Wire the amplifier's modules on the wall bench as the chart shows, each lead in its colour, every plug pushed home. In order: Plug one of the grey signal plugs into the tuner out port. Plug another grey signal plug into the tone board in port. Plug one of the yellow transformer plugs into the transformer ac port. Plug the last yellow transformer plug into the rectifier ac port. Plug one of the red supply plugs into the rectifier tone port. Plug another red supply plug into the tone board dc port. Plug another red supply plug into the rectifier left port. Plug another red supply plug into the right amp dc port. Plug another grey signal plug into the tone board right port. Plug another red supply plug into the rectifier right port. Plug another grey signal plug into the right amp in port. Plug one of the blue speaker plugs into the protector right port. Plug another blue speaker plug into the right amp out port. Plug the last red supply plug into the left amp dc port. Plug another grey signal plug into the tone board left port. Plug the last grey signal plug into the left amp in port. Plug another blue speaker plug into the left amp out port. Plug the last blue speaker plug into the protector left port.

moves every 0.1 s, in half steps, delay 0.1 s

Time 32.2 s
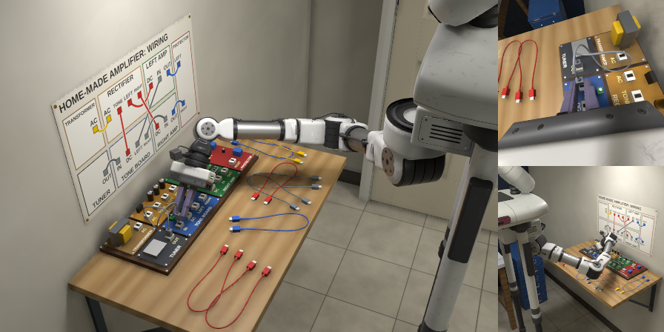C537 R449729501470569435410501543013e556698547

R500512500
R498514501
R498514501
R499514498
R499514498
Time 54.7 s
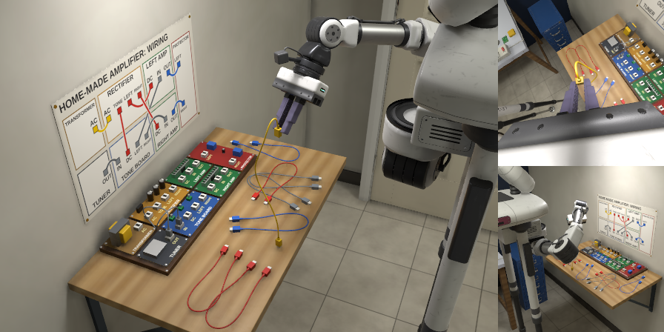C537 R511662493458579454428502569013e619637546

R384548521503486501500e376500538
R380540521503488501500e374502528
R380538521503488501500e375512521
R379538519503490501500e375516512
R377540516503490501500e376518503
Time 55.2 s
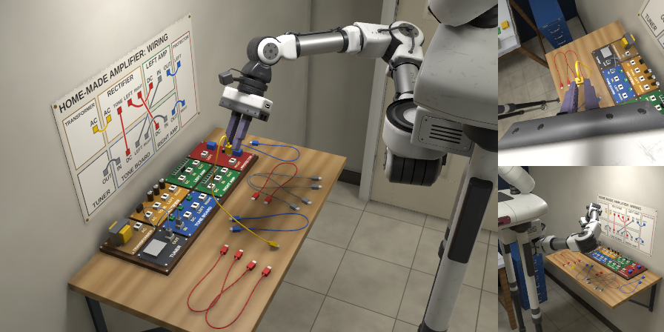C537 R482674497466579450419502558013e587638555

R378542513503492501500e376520494
R379544510503492501500e380528488
R381548509503492501500e382532480
R382554507503492501500e385536472
R385562505503492501500e389544466
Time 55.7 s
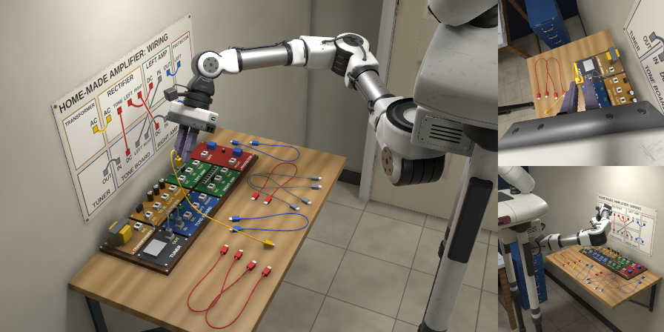C537 R452685500471580447414502551013e556645553

R392570506503492501500e393548460
R407586504501494502500e411552460
R425600504501496502500e428560463
R447606505501498502500e452558472
R469604504503498501500
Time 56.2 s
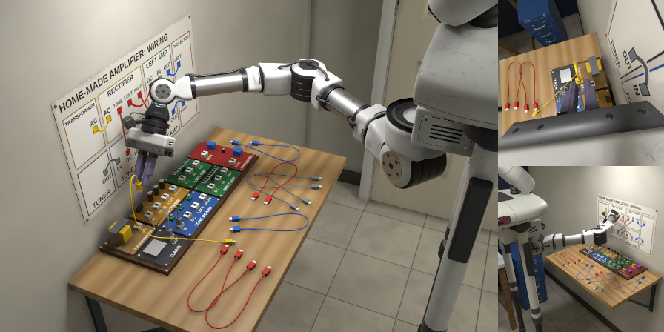C537 R427704501474580446410501544013e531658543

R484590503
R493570503
R498548501
R498530501e501512497
Re499500498
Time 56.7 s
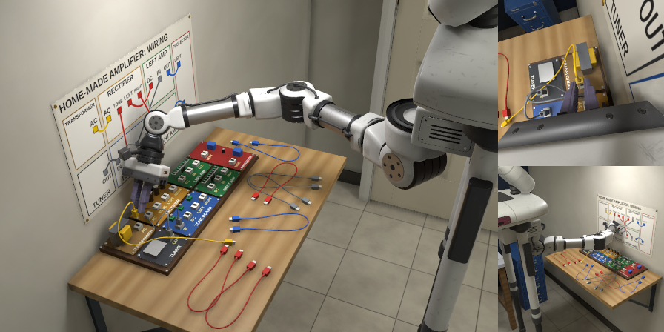C537 R422725501474580446410500544013e527669540

R501504502
hold
hold
R500506500
R500514500
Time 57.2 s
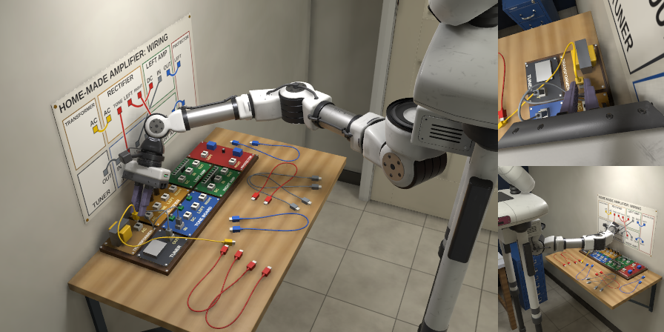C537 R422727501474581447410500544013e527669540

R500516500
R500514500
R500514500
R500514500
R500514500
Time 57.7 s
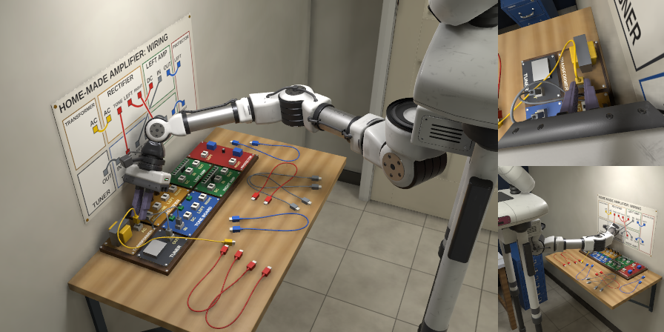C537 R422730501474581447410500544013e527672540

R500516500
hold
hold
hold
hold
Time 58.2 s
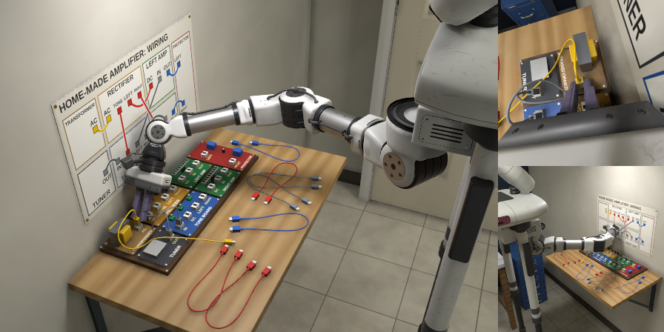C537 R423731501474580446410500544013e527673540

R500516500
R500522500
R500526500
R498526501
R498522501
R498522501503500496500
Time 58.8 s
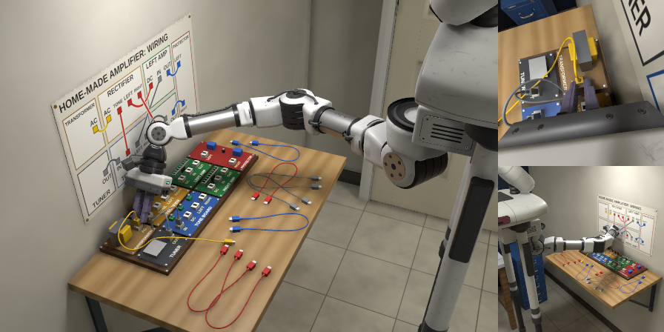C537 R423732501474579445410500544013e527674539

hold
hold
R500512500e500492500
R500504500504500498510e501486502
R500502500
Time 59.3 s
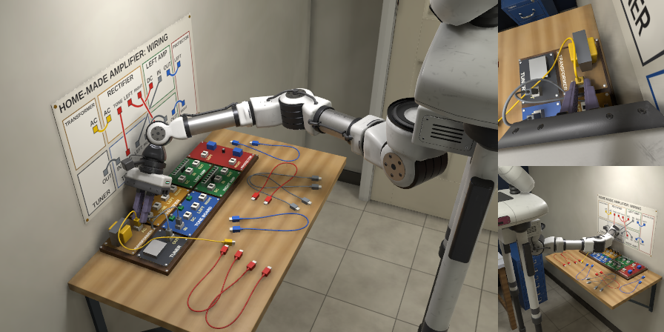C537 R423732501474580445410501544013e526674539

hold
hold
R499498503
R502488504504500498500
R505474506507502497500
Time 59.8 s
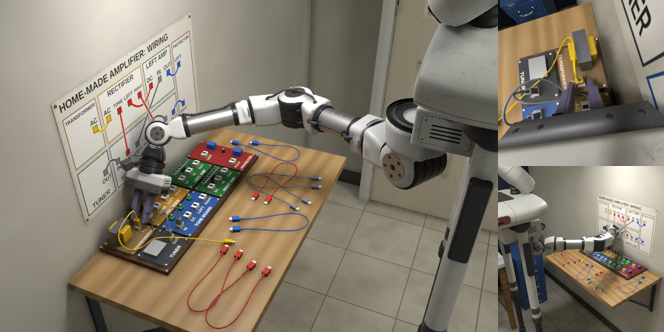C537 R423732502475581446410501543023e526672539

R515448513514502493500
R526426519524504489500
R541414516534508484500e511390506
R554418508541514479500e511372495
R565436496545520474500e507376481
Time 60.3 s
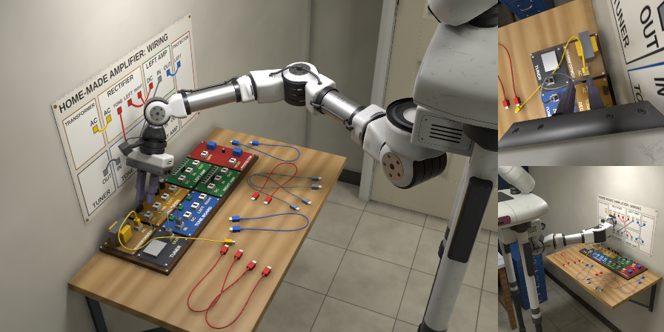C537 R429716505481592465412500548023e528657541

R572458488544526471500e499394470
R574478479543528469500e488436470
R574492474540532468500e479474474
R572502471536536468500e469490472
R570506470531540468500e465504472
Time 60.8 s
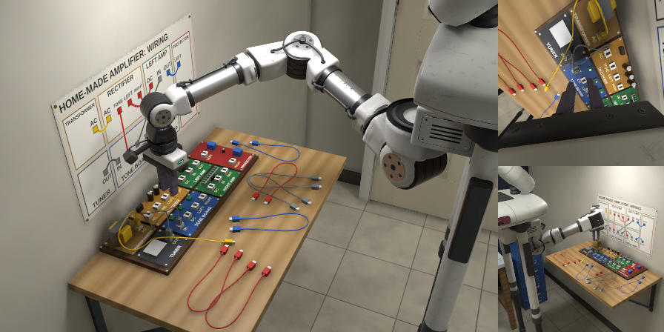C537 R448708501503600504427499568023e528635536

R568510470525544468500e469510477
R568514470520548471500e472508478
R567514473514552474500e484500485
R567516473510554478500e494504496
R571528471505554482500e507508510
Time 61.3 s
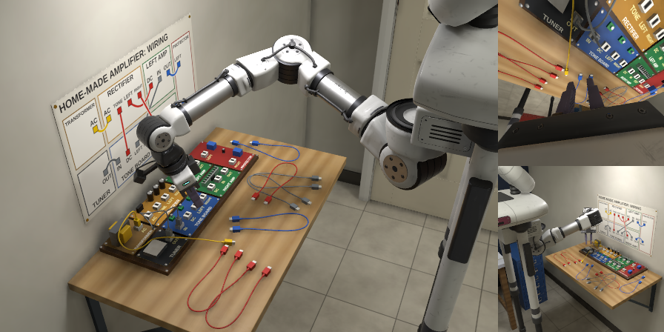C537 R465710493532594514461499592023e521635530

R571546471503550488500e514516520
R552566478501536493500e509528520
R527578487498522496500e500540513
R511568495497510499500e494536507
R504544498500504500500
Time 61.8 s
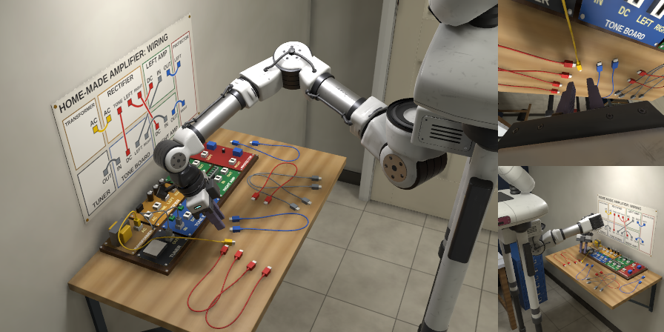C537 R478725488542591504493499600023e523640534

R502520499
hold
hold
hold
R512508501498502496500
R524522504498502492500
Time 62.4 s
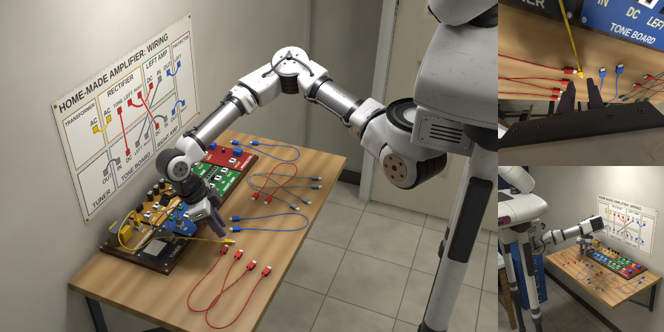C537 R478729488542591504494499600023e522644534

R533540504500502491500
R533548504500502491500
R525542502
R512528501e498512501
R503514501
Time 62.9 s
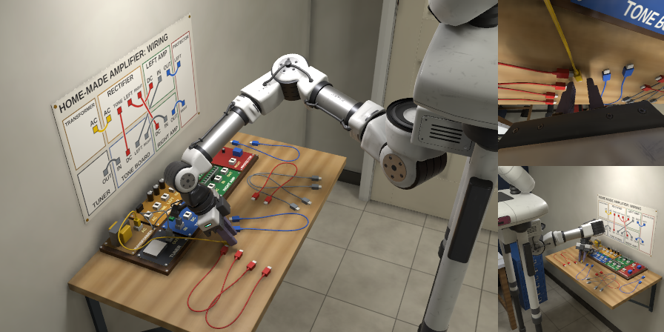C537 R485738489548588502496500600023e523650536

hold
hold
R500500500500500500477
hold
hold
hold
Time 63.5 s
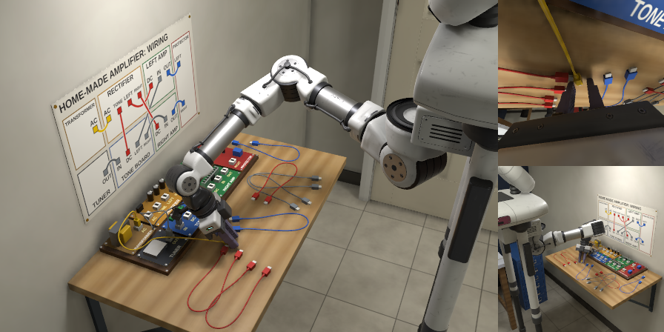C537 R485740489548588502496500600022e522650536

hold
hold
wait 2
R502490499
R507478497
R527466492500502500500
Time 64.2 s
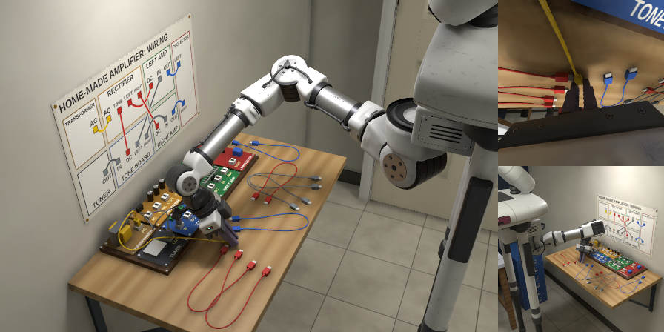C537 R485740489548588502496500600010e522650536

R548464489501504497500e526468514
R553478504500506491500e527478516
R542498520500508487500
R527518525499508483500
R514528520500504482500
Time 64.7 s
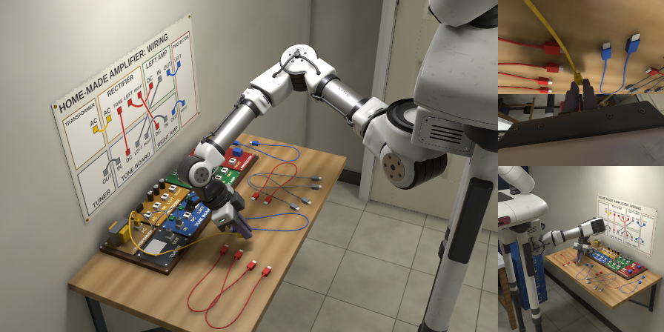C537 R495734489552585501500499600010e528645539

R504528509501500488500
R501522502502498495500
R500512500
R500504500500500500500
hold
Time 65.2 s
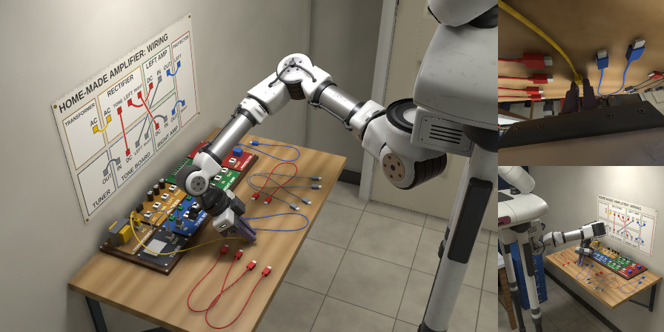C537 R497739492560580500501499600010e526650539

hold
R500500500500500500515
hold
hold
hold
hold
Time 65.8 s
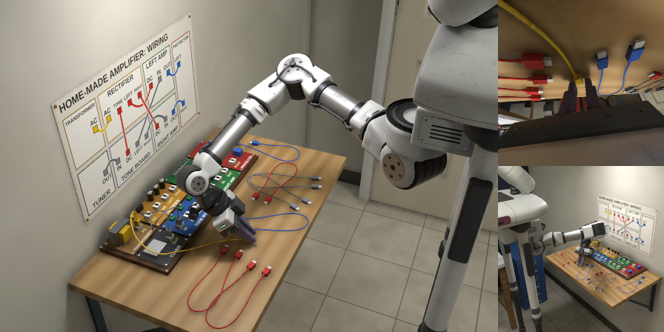C537 R497740492560580500501499600024e526650539

hold
R500498500
R498486501
R497470499
R492442497499500498500e502466495
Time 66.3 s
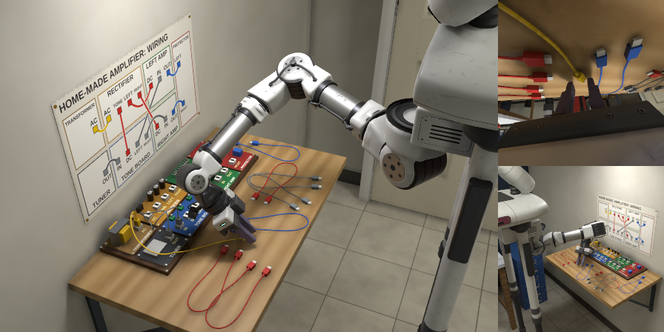C537 R497738492559580500501499600025e526650539

R484424494498500492500e493460486
R465436487499500478500
R452466483501500464500
R440498495500500462500
R438520514501500469500
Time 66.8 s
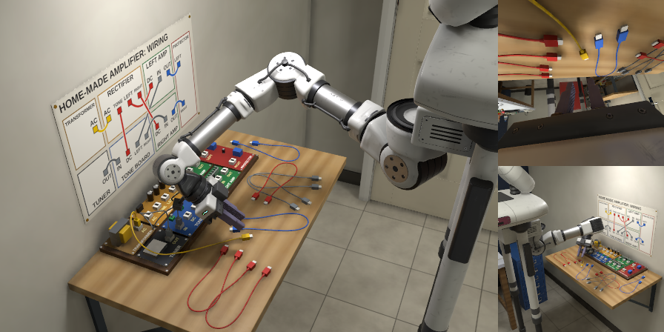C537 R489724489572569500501499600025e520647533

R461528516501500478500
R486528509500498487500
R499518503501498493500
R501508502
hold
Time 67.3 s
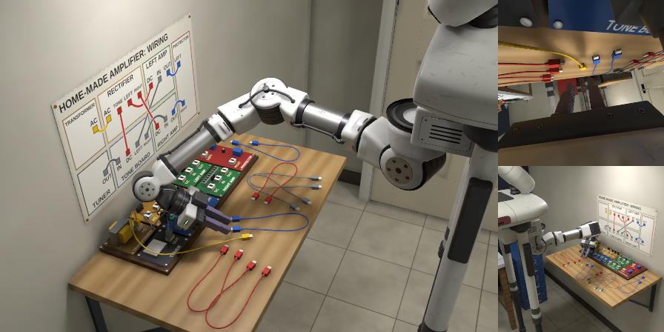C537 R482729492582557500501499600025e510658524

hold
R510504502501494502500e504490503
R520508504501486502500e504486503
R536518507500478500500
R544530510500474500500
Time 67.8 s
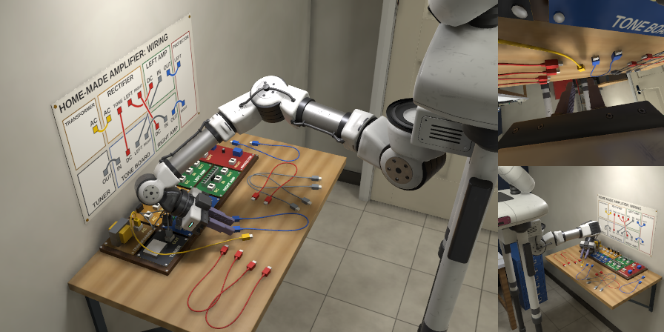C537 R485731492581558505494499600025e510657524

R539536508500478500500
R527532505500488500500
R512526503
R505518502
R502510499
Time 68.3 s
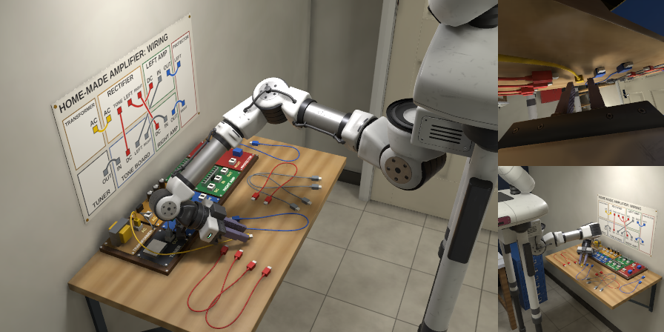C537 R492739494580558516482499598025e511659526

hold
hold
R500500500501498502475
hold
R500500500500500500500
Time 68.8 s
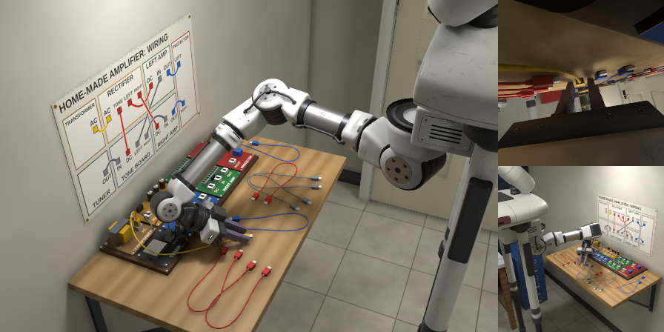C537 R492740494580558517481498598025e511660526

hold
hold
hold
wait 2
R498488501498498505500
R496472502496496511500e511462510
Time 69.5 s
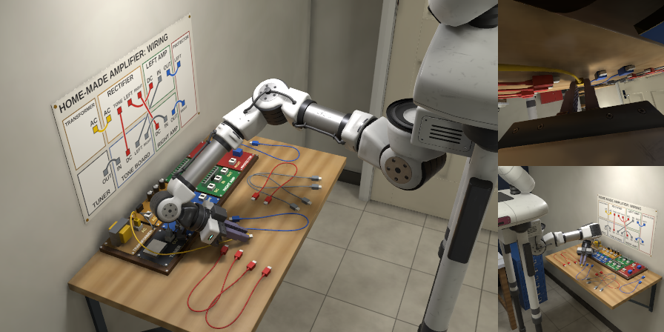C537 R492740494580558516481499598013e511660526

R488448503495492522500
R477428507493488532500
R459416512488480541500
R443414516484474547500e552418526
R430420520481470549500e554430526
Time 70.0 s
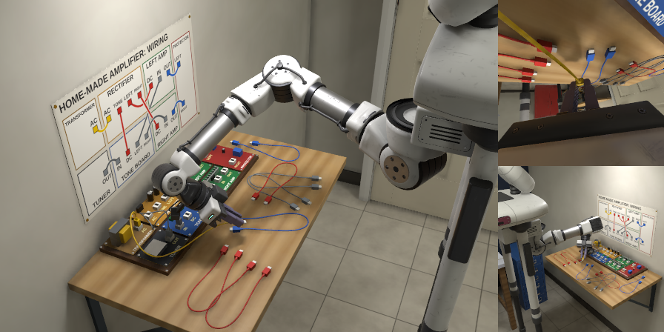C537 R488725495563575519472499596013e518645531

R422428521479468550500e555448527
R418438523474468548500e555470532
R416446524471466547500e554488535
R413456525470466545500e548510537
R410464524469466543500e539532537
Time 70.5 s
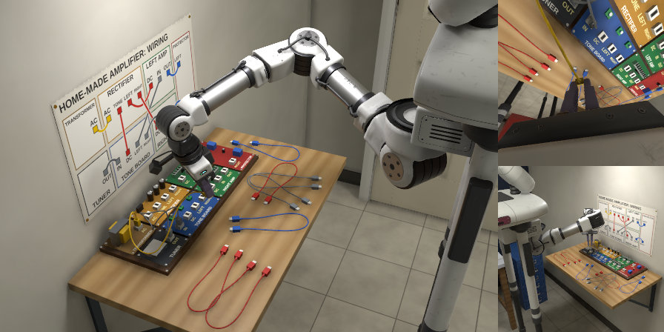C537 R468707501520597512446500584013e532634538

R408476525466466540500e530550535
R408490525462466537500e519570531
R408512525459466535500e507588523
R407534524458466533500e493600512
R415560522458468528500
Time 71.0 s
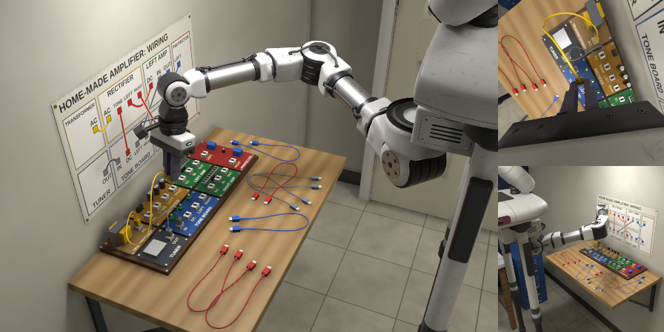C537 R444702507486597482423501563013e538647546

R427580519463472524500
R449592513469480519500
R469590505477488513500e483582483
R486568502484494508500e492554488
R496544500491498504500
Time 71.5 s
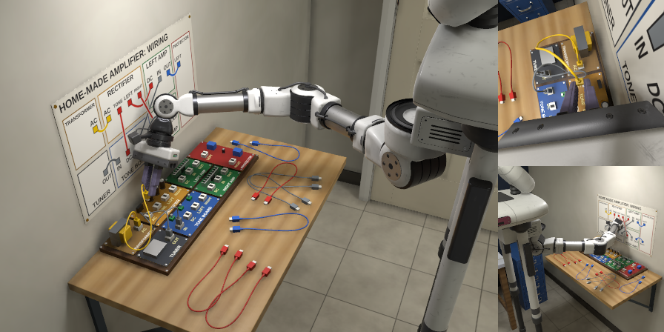C537 R428721512475583450411500545013e533674544

R499520498
hold
hold
hold
R499508498499498498500
R499516498
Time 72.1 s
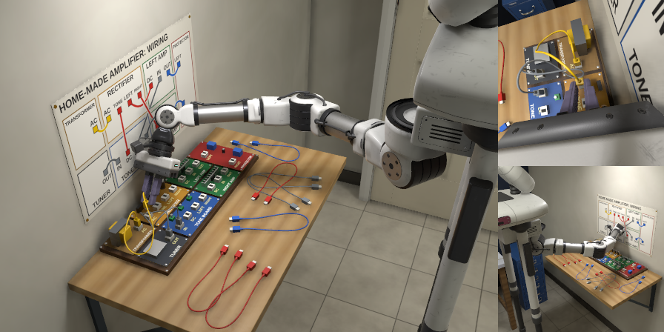C537 R427727512474580446410500544013e533678543

R501518497
R500514500
R501512502
R500514500
R500514500
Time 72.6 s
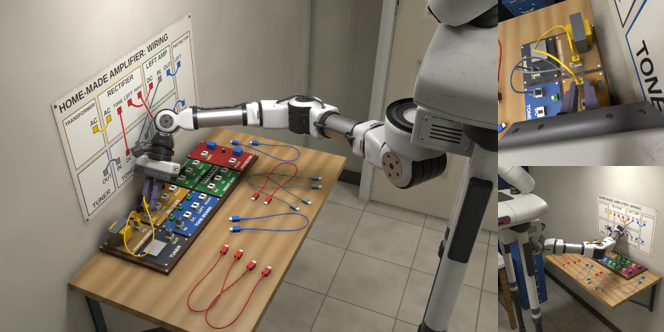C537 R427730512475580446410501543013e532680542

R500514500
R500514500
hold
hold
R499518498
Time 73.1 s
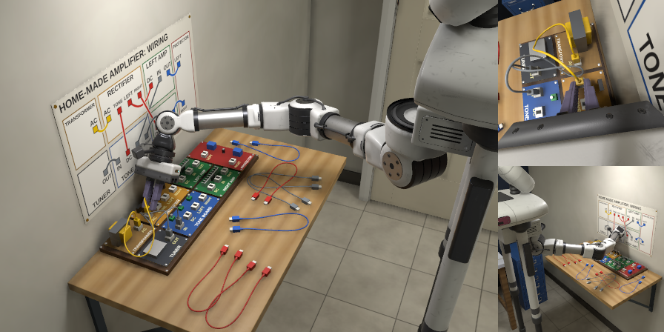C537 R427731512474580445410501543013e532681542

R499524498
R499528498
R500526500
hold
hold
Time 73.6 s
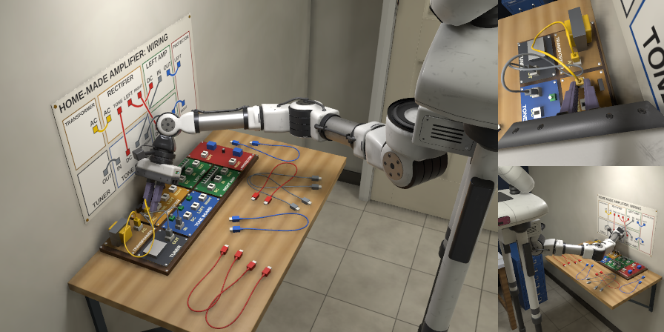C537 R427732512474579445410500543013e532682542

R499514498
R499506498505500496512
R499504498
hold
hold
R500504500500500500500
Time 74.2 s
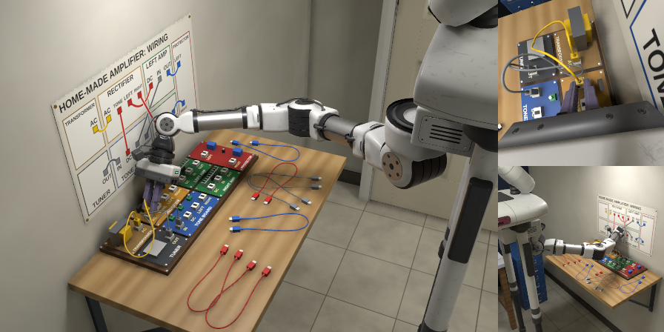C537 R427733512475580446410501543018e532682542

hold
R501496502e499490503
R502486504502500499500
R506472508504500498500
R517448512509502496500
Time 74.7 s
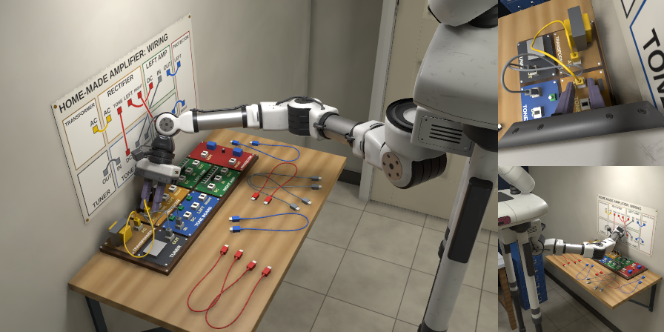C537 R428732512475581446410501543025e532680542

R526424514516502492500
R544412504524502489500e524418524
R559414490531504486500e527404525
R573432468535506481500e527402516
R581454451539508480500e518408505
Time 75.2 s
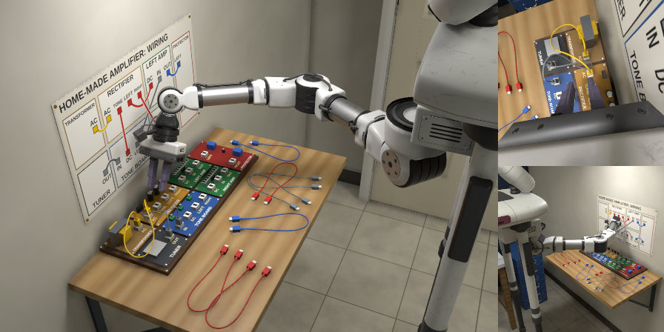C537 R436714513480590461411500545025e537664547

R582478440541510479500e503414492
R581494431540510477500e485418478
R576504427541508474500e463426462
R570510428541508474500e446438450
R565518426543508473500e431452437
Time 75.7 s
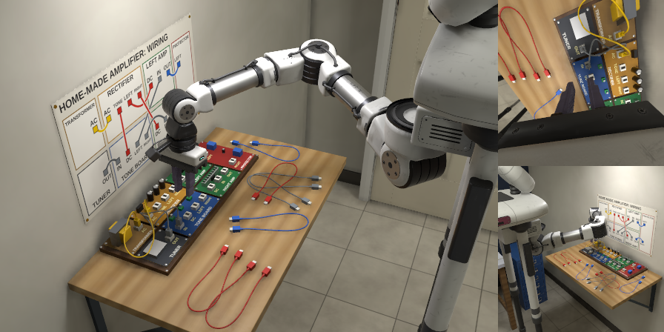C537 R457708498497600497415499553025e536642544

R561522427542506472500e419466425
R556524427542506472500e412480415
R553528429542506472500e411496409
R551532430540504472500e412510402
R551534430537504471500e418524399
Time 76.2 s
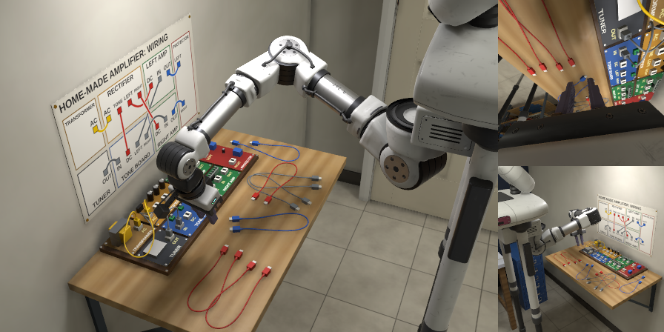C537 R472713479521592533418498558025e516634525

R552538432537504471500e424538399
R552544436536502474500e433534390
R549548448533500476500e446530395
R542548463530500479500e459538413
R530540479522500485500e474538444
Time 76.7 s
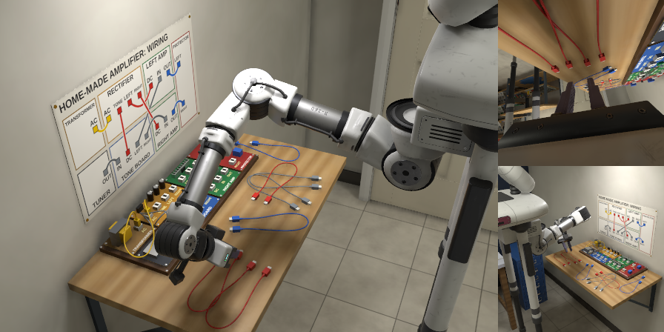C537 R485724463542568560419498559025e498642498

R517528494513500490500e486530469
R505514502
hold
hold
hold
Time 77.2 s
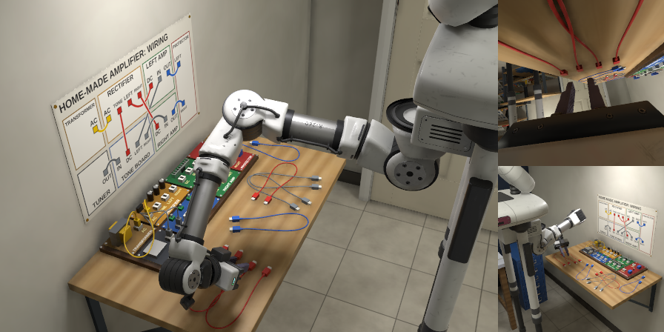C537 R489730460547558566419499559025e494648490

R505504506500502500500
R512508516
R522518532500502500500
R525528539500502500500
R522534534e506508522
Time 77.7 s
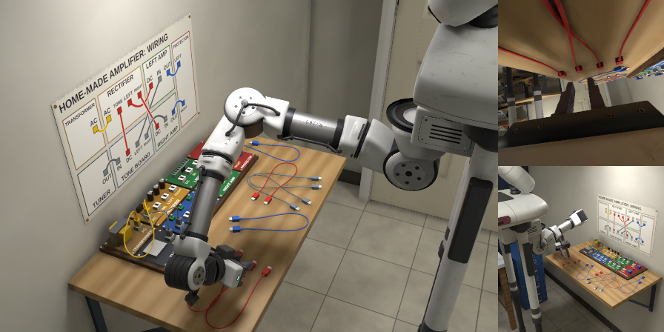C537 R492732465548558566420498560025e495648493

R515532522500502500500
R507526510
R504518505
R503510501
hold
